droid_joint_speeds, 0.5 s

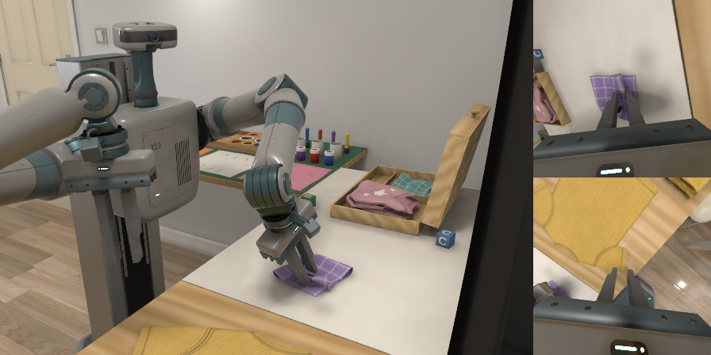R joints 125 76 -93 119 -70 110 -74, 434 -445 182, 8 0 -100, -86 -50 -7, 24. L joints 112 -22 -120 60 -65 95 61, 601 -121 31, 9 46 -88, -15 -87 -47, 19. Torso joints 466. Base. Camera 980 -897 549, -49 80 -33, 85 52 -1

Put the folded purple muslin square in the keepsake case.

[0.00, 0.00, 0.00, 0.00, 0.00, 0.00, 0.00, 0.81, -0.11, 0.02, 0.20, -0.04, -0.20, 0.15, 0.04, 0.78, -0.002, 0.000, 0.000, 0.000]
